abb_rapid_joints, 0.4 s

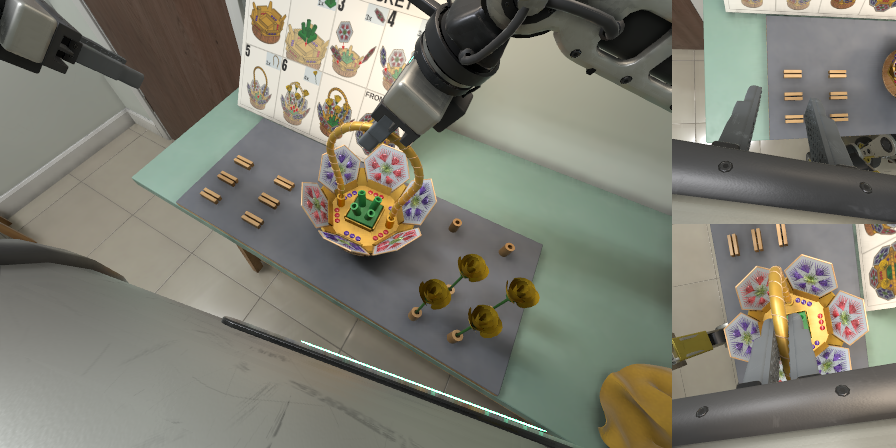R joints 79 20 -75 108 -99 77 6, 385 69 234, 7 45 -89, 99 -17 -1, 10. L joints 121 109 -108 121 -85 70 -12, 370 415 257, 52 -24 -82, -42 -91 0, 40. Torso joints 429. Base. Head 19 60. Camera 103 21 504, 47 16 -87, 32 -95 0
T_ROB_R: MoveAbsJ [78.8,19.5,-74.8,108.1,-99.1,76.9,5.9], vmax, fine, tool0;
T_ROB_R: g_MoveTo 9.9;
T_ROB_L: MoveAbsJ [120.9,108.9,-108.2,120.8,-85.2,70.3,-12.2], vmax, fine, tool0;
T_ROB_L: g_MoveTo 40.3;
Set_torso [428.6];
Set_base [0.0,0.0,0.0];
Set_head [18.9,60.2];

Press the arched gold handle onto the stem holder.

T_ROB_R: MoveAbsJ [78.0,19.7,-75.4,108.2,-100.0,76.2,5.8], vmax, fine, tool0;
T_ROB_R: g_MoveTo 0.3;
Set_base [-0.2,0.0,0.0];
Set_head [18.9,60.1];
